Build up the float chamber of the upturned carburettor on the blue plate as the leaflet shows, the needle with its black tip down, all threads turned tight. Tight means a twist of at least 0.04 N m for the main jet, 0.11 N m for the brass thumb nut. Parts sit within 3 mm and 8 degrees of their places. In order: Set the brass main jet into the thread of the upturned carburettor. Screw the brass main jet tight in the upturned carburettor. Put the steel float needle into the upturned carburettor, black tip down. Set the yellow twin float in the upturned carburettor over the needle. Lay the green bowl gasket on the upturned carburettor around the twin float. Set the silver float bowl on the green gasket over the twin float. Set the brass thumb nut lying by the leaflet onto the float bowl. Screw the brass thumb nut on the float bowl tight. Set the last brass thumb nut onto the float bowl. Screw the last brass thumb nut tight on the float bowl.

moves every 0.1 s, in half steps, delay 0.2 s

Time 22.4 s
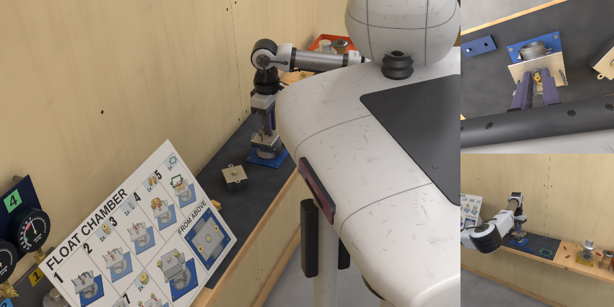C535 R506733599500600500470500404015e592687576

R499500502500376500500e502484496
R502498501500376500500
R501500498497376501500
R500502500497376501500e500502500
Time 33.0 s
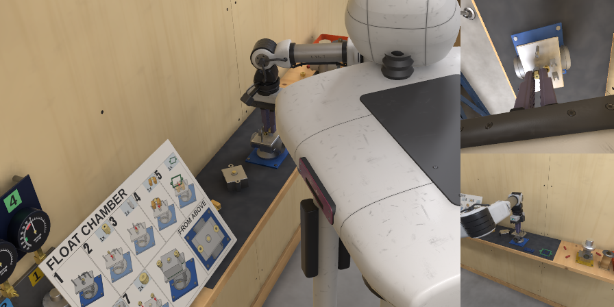C535 R506733599500600500411500546015e592672572

hold
R502496501
R500480500
R502462501500498500500
R509458505497480501500
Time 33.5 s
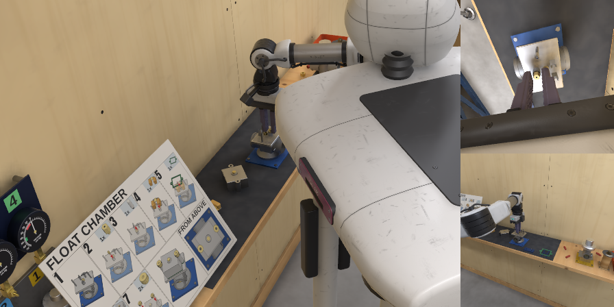C535 R506732599500600500411500546015e592672572

R519464508492460502500
R526482511485436503500
R529498513482416504500
R532510512478406502500
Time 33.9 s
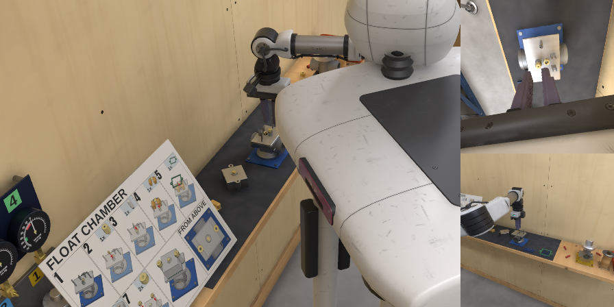C535 R508724600499600496404501529015e593672571

R531512510479404498500e484524517
R528510511480404494500e473498513
R528508511482404491500e468472505
R529510513484404487500e465476506
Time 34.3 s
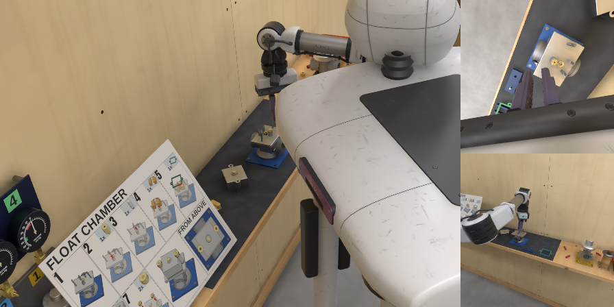C535 R515726602506598483406500465015e591678574

R531510514485404485500e466472505
R530510516489404483500e470470502
R529508518492404480500e478476499
R526510519495404479500e489488499
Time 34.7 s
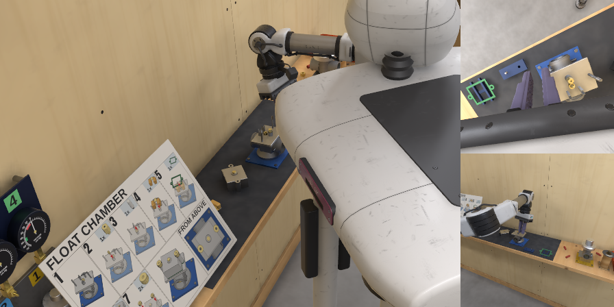C535 R521728605528595483449500414015e585672575

R525510522498404478500
R524510524502404479500
R521510525504404480500
R520512526508406481500e542496481
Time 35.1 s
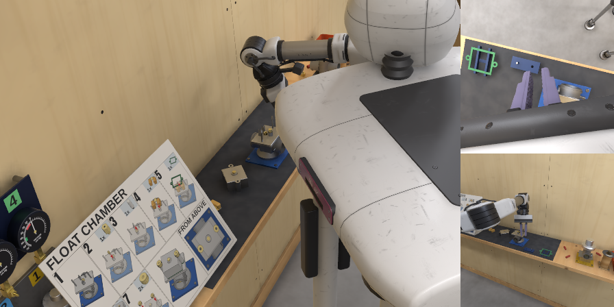C535 R526730609545589507514500401015e584669574

R517512527512406482500e556502475
R515514526515404485500e571504465
R512516524516404486500e591530460
R512516524517406489500e607542448
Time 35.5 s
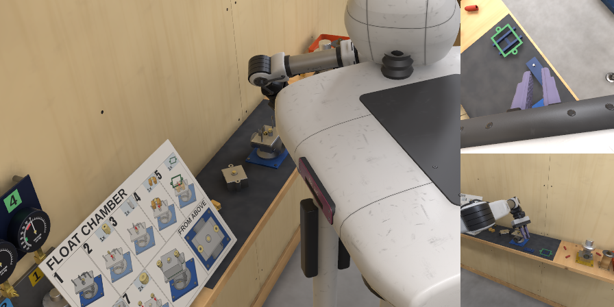C535 R529732615540581543573500432015e595669569

R510518524519406494500
R508520523520404497500
R509524518518408500500
R509528514515428501500
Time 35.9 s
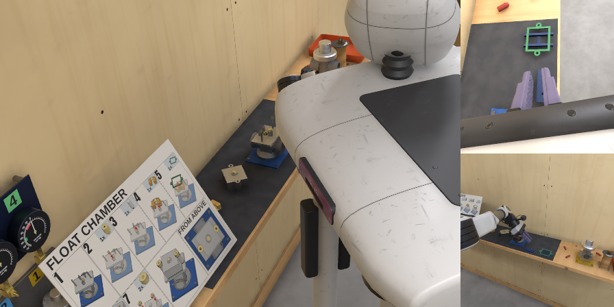C535 R531735619506572569600500492015e617677556

R510528510512452504500
R506520506505474503500
hold
hold
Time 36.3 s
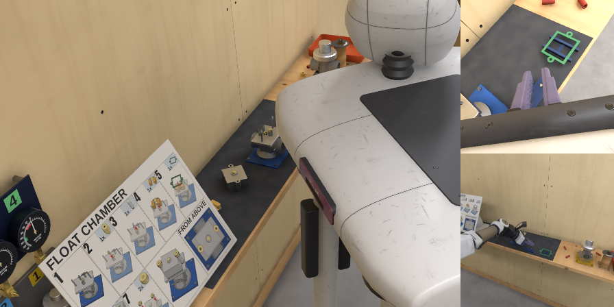C535 R532740621472564571593500537015e629683543

hold
hold
R496516498
R495532497
R495538497
